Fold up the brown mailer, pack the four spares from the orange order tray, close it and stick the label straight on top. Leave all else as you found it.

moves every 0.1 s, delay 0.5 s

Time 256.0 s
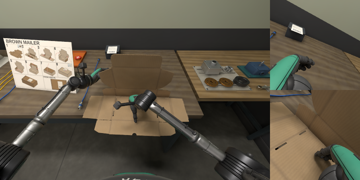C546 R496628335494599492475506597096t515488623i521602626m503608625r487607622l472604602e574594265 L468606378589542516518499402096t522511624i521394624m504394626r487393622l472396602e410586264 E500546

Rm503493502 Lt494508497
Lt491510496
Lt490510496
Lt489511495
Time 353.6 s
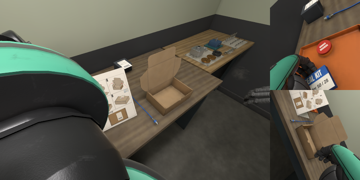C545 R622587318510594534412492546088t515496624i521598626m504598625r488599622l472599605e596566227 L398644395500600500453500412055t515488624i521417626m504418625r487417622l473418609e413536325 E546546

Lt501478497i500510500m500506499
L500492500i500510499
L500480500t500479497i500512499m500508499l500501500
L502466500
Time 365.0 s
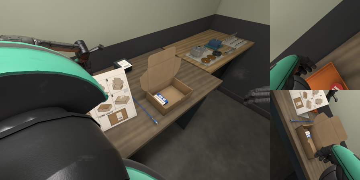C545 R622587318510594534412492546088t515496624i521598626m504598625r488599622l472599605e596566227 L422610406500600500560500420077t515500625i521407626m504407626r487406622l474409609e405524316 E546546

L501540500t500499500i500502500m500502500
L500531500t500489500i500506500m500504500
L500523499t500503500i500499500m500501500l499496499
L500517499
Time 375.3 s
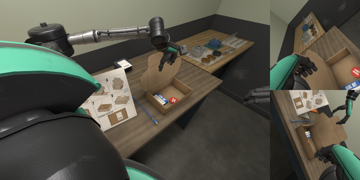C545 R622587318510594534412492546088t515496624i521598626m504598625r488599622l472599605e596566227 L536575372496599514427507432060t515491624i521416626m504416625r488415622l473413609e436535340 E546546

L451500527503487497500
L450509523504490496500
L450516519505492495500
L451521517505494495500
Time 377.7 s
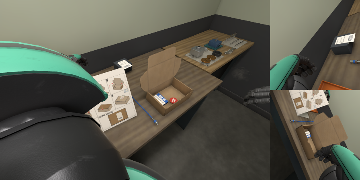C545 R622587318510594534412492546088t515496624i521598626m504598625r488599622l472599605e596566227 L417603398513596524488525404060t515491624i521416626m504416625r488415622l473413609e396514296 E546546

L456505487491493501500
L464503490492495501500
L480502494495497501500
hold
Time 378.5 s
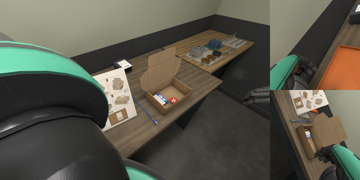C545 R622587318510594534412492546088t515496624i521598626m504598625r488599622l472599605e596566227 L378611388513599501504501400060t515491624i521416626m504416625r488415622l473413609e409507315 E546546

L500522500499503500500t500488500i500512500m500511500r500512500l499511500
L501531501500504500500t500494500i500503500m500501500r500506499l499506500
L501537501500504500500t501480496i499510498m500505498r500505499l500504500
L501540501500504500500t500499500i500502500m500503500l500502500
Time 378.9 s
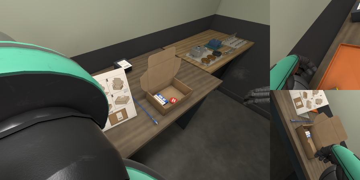C545 R622587318510594534412492546088t515496624i521598626m504598625r488599622l472599605e596566227 L377611388512599501505501400060t515491624i521416626m504416625r488415622l473413609e409507316 E546546

L501539500500504500500t500493499i500506500m500504500r500502500
L501534500t501482495i500512498m500508499
L501527500t500503500i500499500m500501500
L500520500500501501500t500508501
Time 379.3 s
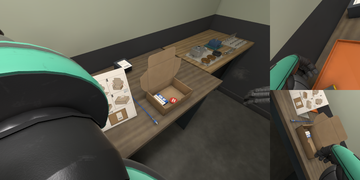C545 R622587318510594534412492546088t515496624i521598626m504598625r488599622l472599605e596566227 L378621388512599500500500400043t515482625i521424626m504423625r488425622l472423609e409514318 E546546

L500516500
L499514500
L500511500
L500506500
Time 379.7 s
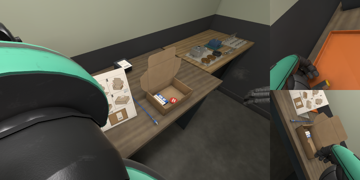C545 R622587318510594534412492546088t515496624i521598626m504598625r488599622l472599605e596566227 L378636388513599499496500400018t516466622i521435624m504430624r488427621l472425609e410529322 E546546

L500502500
hold
hold
Lt500498500i500502500m500502500r500502500l500502500
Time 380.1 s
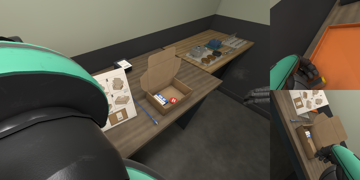C545 R622587318510594534412492546088t515496624i521598626m504598625r488599622l472599605e596566227 L378643388512599499495500400036t515479624i521428625m504428625r488427621l472425609e412538324 E546546

Lt500496500i500504500m500504500r500505500l500505500
Li500504500m500504500
Lt500496500i500504500m500504500r500504500l500505500
Li500504500m500504500r500504500l500505500
Lt500497500i500505500m500505500r500504500l500505500
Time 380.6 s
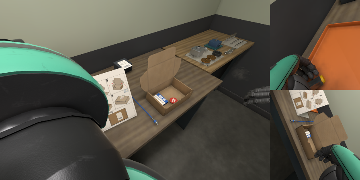C545 R622587318510594534412492546088t515496624i521598626m504598625r488599622l472599605e596566227 L378644388512599499495500400036t515479624i521428625m504428625r488427621l472425609e412540324 E546546

Li500505500m500505500r500504500l500505500
Lt499497500i500505500m500502500r500504500l500506500
Lt499500500i500501500r500506500
Lt500494499i500502499m500501499
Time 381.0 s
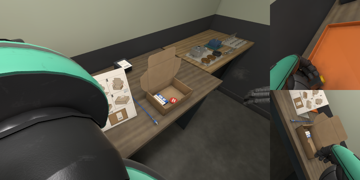C545 R622587318510594534412492546088t515496624i521598626m504598625r488599622l472599605e596566227 L378644388512599499495500400027t516475624i521432625m504432625r488432621l472430609e412540324 E546546

Lt501488497i500504498m500502499r500501500
Lt501485496i499506498m500503499r500502499
L500498499
L500487500i499507499m500504499l500501500
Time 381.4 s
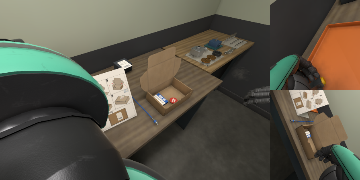C545 R622587318510594534412492546088t515496624i521598626m504598625r488599622l472599605e596566227 L378644388512599499495500400022t515474624i521437626m504436625r487436622l472437609e412540324 E546546

L500473500i500508498m500505498
L503459501t499498500i500504499m500502500l500502500
L508452501501500500500t499502501m500501500l500502500
L519451501502500501500t500502502l500502500
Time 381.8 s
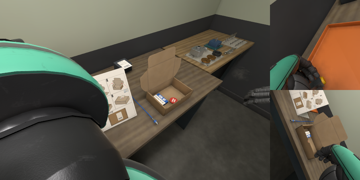C545 R622587318510594534412492546088t515496624i521598626m504598625r488599622l472599605e596566227 L378644388512599499495500400020t516472624i521437625m504436625r487437622l472439609e412539324 E546546

L523462502t499503503i501499502m500503501r500504501l500505500
L515481502t500501502l500506500
L504496501500500500500t500499501i500501501m500503501r500504500
Lt500495500i500505500m500505500r500506500
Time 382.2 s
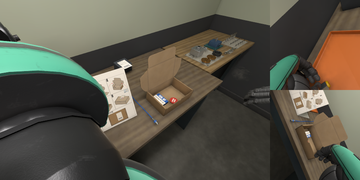C545 R622587318510594533412493546088t515496624i521598626m504598625r488599622l472599605e596566227 L379632388512599499495500400005t516462621i520444623m504440624r487440621l473440609e410528322 E546546

Lm500505500r500506500
Lt500496500i500505500m500505500
Lt500496500i500504500m500504500
L499501499t500498500i500501500m500499500r500499500l500499500
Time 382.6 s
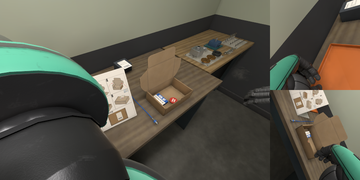C545 R622587318510594534412492546088t515496624i521598626m504598625r488599622l472599605e596566228 L385619389510599501495502400007t515465624i521442625m504442625r487443622l472446610e408512317 E546546

L495508499500499500500t500505501i500494501m500492501r500493500l499493501
L490517498499498499500t500514500i500485501m500483500r500482501l499485501
L486523497499498499500t500519499i500482500m500487499r500480500l499481500
L484526496499497499500t500515499i500485499m500486499l501486499
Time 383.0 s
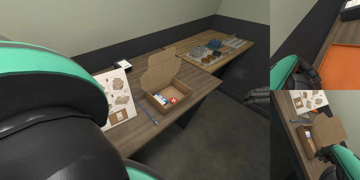C545 R622587318510594534412493546088t515496624i521598626m504598625r488599622l472599605e597566227 L385620389510599501495502400000t515460624i521447626m504448625r487449622l473447609e408512317 E546546

L485526496r500493499l501491499
L489524497500498500500
L493520498i500499500
L497516499
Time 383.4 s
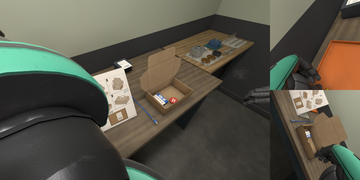C545 R622587318510594534412492546088t515496624i521598626m504598625r488599622l472599605e596566227 L382624388511599501497501400013t515467625i521439627m504438626r487438623l472437610e408515318 E546546

L499513499
L500511500
L499510500
L500509500
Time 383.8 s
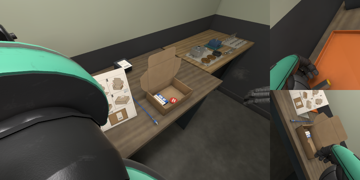C545 R622587318510594534412492546088t515496624i521598626m504598625r488599622l472599605e596566227 L377635387512599500500500400036t515479624i521427625m504428625r487427622l473425609e409527321 E546546

L500508500
L500508499
L500507499
L500505500
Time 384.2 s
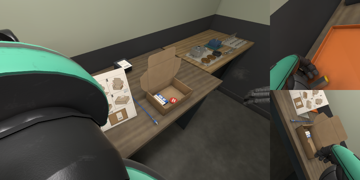C545 R622587318510594534412492546088t515496624i521598626m504598625r488599622l472599605e596566227 L376640387512599500500500400036t515479624i521427626m504427625r487427622l473425609e410533323 E546546

L500503500
hold
Lm500500501
hold
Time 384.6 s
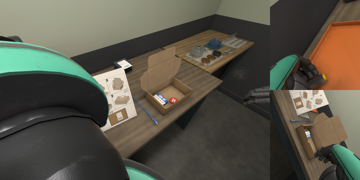C545 R622587318510594534412492546088t515496624i521598626m504598625r488599622l472599605e596566227 L376644387512599500500500400036t515479624i521427626m504427625r487427622l473425609e411537323 E546546

Lt500496501i500505500m500503501r500504500l500503500
Lt500496500i500506500m500505500r500505500l500504500
Lt500495500i500506500m500505500r500505500l500504500
Lt500495500i500499500m500505500r500505500l500504500
Lm500505500r500505500l500505500
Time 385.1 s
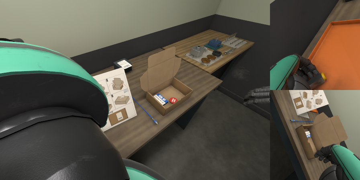C545 R622587318510594534412492546088t515496624i521598626m504598625r488599622l472599605e596566227 L376645387512599501500501400036t515479624i521427626m504428625r487427622l473425609e412539324 E546546

Lt500496500m500505500r500505500l500505500
Lt500495500m500505500r500501500l500505500
Lt500497499i500503499m500499500r500501500
Lt500491497i500506498m500501499r500502499
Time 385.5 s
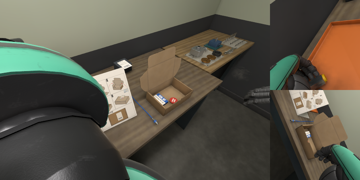C545 R622587318510594534412492546088t515496624i521598626m504598625r488599622l472599605e596566227 L376645387512599501500501400027t515475624i521433626m504432625r487432622l473429609e412539324 E546546

Lt501485495i499509498m500503498
L500499500t501484495i499508499m500505499r501503499
L500495500
L500490500t500486496i500508498
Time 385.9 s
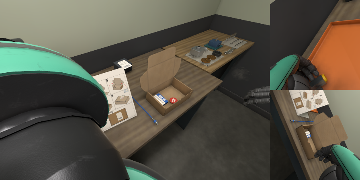C545 R622587318510594534412492546088t515496624i521598626m504598625r488599622l472599605e596566227 L376645387512599501500501400024t516472625i521430626m504436625r487436622l473435609e412539324 E546546

L500481500i500509498m501506498l500501500
L501471500t499486496
L504460501
L510454501500500500500
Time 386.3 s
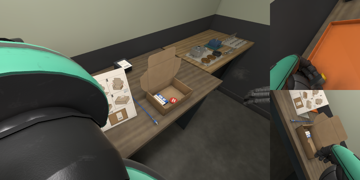C545 R622587318510594534412492546088t515496624i521598626m504598625r488599622l472599605e596566227 L376645386512599500500500400019t516469624i520433625m504435625r487436621l473436609e412539324 E546546

L520453502501500501500t500493498i500505498m500505498r500504499l500502500
L532458503502501502500t501495499m500502500r500501500l500503500
L543467505503502503500
L545476506503502502500t499510504i501496502m500498502r500501501l500503500
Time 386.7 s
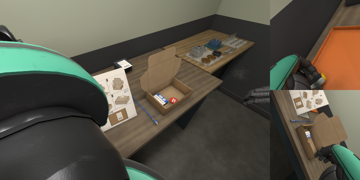C545 R622587318510594533412493546088t515496624i521598626m504598625r488599622l472599605e596566227 L377636387512599501501500400013t516465623i521436625m504438625r488437621l473437609e410531322 E546546

L528487503t499508505i500497503m500501502r500503501l500505500
L509496501500501500500t499506503m500502501r500504500l500505500
Lt500499501i500502501m500504500r500505500l500506500
Lt500495500i500505500m500505500r500505500
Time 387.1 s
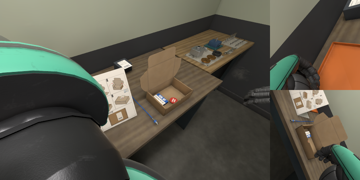C545 R622587318510594534412492546088t515496624i521598626m504598625r488599622l472599605e596566228 L386618388509600503500503400000t516455620i521443623m504443623r488440621l473439609e408511316 E546546

L500499500500500500500i500506499r500505500
L499501498500498500500t500508500i500497500m500493500r500492500l498490500
L495504496498493500500t500516500i500489500m500486500r500488500l498484500
L491508494496488500500t500521500i500483500m500485500r500482500l500480500
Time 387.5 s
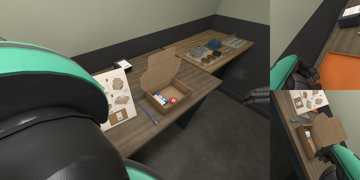C545 R622587318510594534412492546088t515496624i521598626m504598625r488599622l472599605e596566227 L396613389507600505498505400005t515462624i521439626m504443625r488443622l473444609e407504311 E546546

L489511493495484500500t500520500i500482500m500481500r500483500l500484500
L488513492495482500500t500519500i500482500m500482500r500481500l500481500
L487513492495482500500t500519500i500482500m500481500r500485501l500483499
L486513491494482500500t500519500i500482500m500481500r500482500l501484497
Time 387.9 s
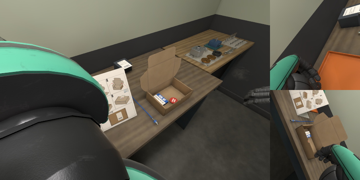C545 R622587318510594534412492546088t515496624i521598626m504598625r488599622l472599605e596566227 L396614389507600504500504400004t515462624i521442625m504443625r488443622l472442610e407504310 E546546

L486513491494482501500t500516500i500484500m500483500r500483499l501488496
L487513492494482501500r500487499l501492497
L487513492495482500500
L487514492495483500500l500498499
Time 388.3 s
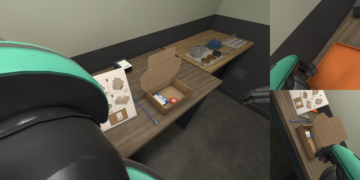C545 R622587318510594534412492546088t515496624i521598626m504598625r488599622l472599605e596566227 L391618386507600499524497403051t515486625i521420626m504420625r488421622l471418610e407505311 E546546

L490516493496485500500r500499500l500498499
L492517495497489500500
L495518497l500499500
L498518500499499501500
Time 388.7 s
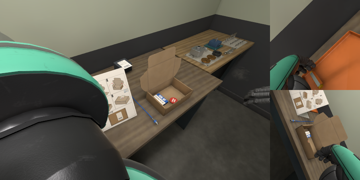C545 R622587318510594534412492546088t515496624i521598626m504598625r488599622l472599605e596566227 L385624382508599492548489413088t515505625i521401626m504402625r488402621l472403606e410506316 E546546

L499516501
L500514501
L500511500
L501507500l500499500
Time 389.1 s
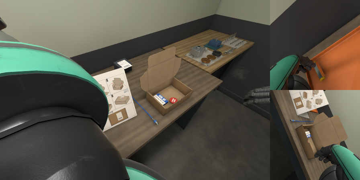C545 R622587318510594534412492546088t515496624i521598626m504598625r488599622l472599605e596566227 L382631379511599489564484425089t515505625i521401626m504401625r488401622l473401605e411511320 E546546

L504505500
L509505500
L515504501
L519504502
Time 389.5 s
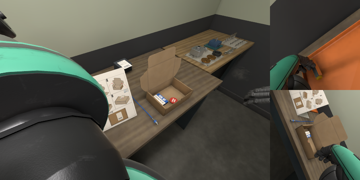C545 R622587318510594534412492546088t515496624i521598626m504598625r488599622l472599605e596566227 L381638379510599488564484425089t515505625i521401626m504401625r488401622l473401605e411517322 E546546

L521504501m501500501
L523504501
L522504500499500498500m501501502
L519503500m500501501
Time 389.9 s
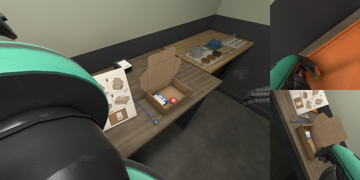C545 R622587318510594534412492546088t515496624i521598626m504598625r488599622l472599605e596566228 L383638380509599489565486425089t515505625i521401626m503401624r488401622l473402606e411518322 E546546

L515502500m500501500
L510498500
L506493499
L500488502501500500500
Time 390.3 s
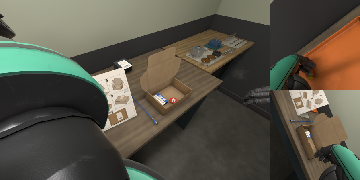C545 R622587318510594534412492546088t515496624i521598626m504598625r488599622l472599605e596566228 L390639381509599489564486425089t515505625i521401626m504400625r488398621l473402606e410518321 E546546

L496485506502500502500
L491486510504500503500
L488490515506500505500
L486494517507500506500
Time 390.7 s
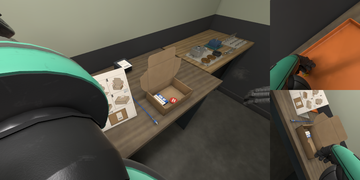C545 R622587318510594534412492546088t515496624i521598626m504598625r488599622l472599605e596566227 L396639381510599488564485425089t515505625i521401626m504401626r488400621l473402606e410517321 E546546

L488497515506500505500
L491498510504500503500
L496498504502500502500
hold
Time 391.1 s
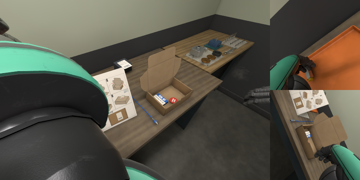C545 R622587318510594534412492546088t515496624i521598626m504598625r488599622l472599605e596566227 L393633384507599492565490425089t515505625i521401626m504401626r488400621l473402606e410514320 E546546

L500499500
hold
L496501499499500499500
L489502498495500496500
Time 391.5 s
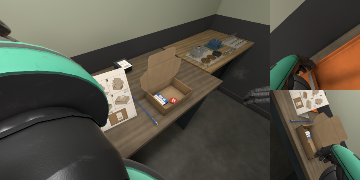C545 R622587318510594534412492546088t515496624i521598626m504598625r488599622l472599605e596566227 L389632390500600499565499424089t515505625i521401626m504401626r488400621l473402606e410517320 E546546

L484503496493500494500
L484502497493501494500
L485501498494501495500
L486503498495501495500
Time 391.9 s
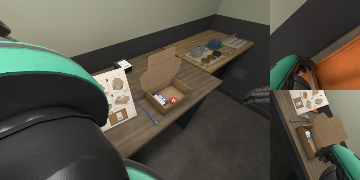C545 R622587318510594534412492546088t515496624i521598626m504598625r488599622l472599605e596566227 L389632390500600500565500424089t515505625i521401626m504401626r488400621l473402606e409517320 E546546

L489507498496500496500
L494510500497500497500
L497511500
L499510500
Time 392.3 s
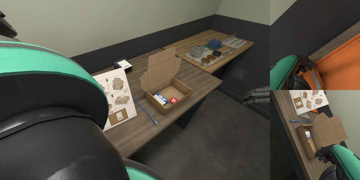C545 R622587318510594534412492546088t515496624i521598626m504598625r488599622l472599605e596566227 L383633389508599491564488424089t515505625i521401626m504401626r488400621l473402606e411517322 E546546

L500508500
L501506500
L501505498
L502505496
